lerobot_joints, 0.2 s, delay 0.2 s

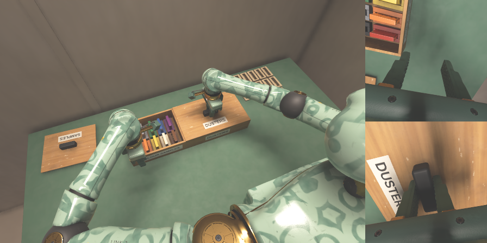R joints 73 -4 -65 52 94 -116 0, 555 12 90, 0 -1 -100, 100 -2 0, 23. L joints 79 72 -71 116 125 -116 -9, 410 356 188, 0 0 -100, -100 1 0, 50. Torso joints 346. Base. Camera 70 293 870, 52 -16 -84, -35 -94 -4
{"right_j1.pos": 72.8, "right_j2.pos": -4.5, "right_j3.pos": -65.1, "right_j4.pos": 51.9, "right_j5.pos": 93.5, "right_j6.pos": -116.4, "right_j7.pos": -0.3, "right_grip.pos": 21, "left_j1.pos": 79.1, "left_j2.pos": 72.2, "left_j3.pos": -71.4, "left_j4.pos": 116.2, "left_j5.pos": 124.7, "left_j6.pos": -115.7, "left_j7.pos": -8.9, "left_grip.pos": 46, "t1.pos": 346.1, "forward.pos": 0.0, "left.pos": 0.0, "turn_left.pos": 0.0}

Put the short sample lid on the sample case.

{"right_j1.pos": 72.9, "right_j2.pos": -4.5, "right_j3.pos": -65.1, "right_j4.pos": 52.0, "right_j5.pos": 93.8, "right_j6.pos": -116.7, "right_j7.pos": 0.2, "right_grip.pos": 45, "left_j1.pos": 79.0, "left_j2.pos": 72.2, "left_j3.pos": -71.4, "left_j4.pos": 116.2, "left_j5.pos": 124.5, "left_j6.pos": -115.6, "left_j7.pos": -8.9, "left_grip.pos": 46, "t1.pos": 346.5, "forward.pos": 0.0, "left.pos": -0.2, "turn_left.pos": 0.0}
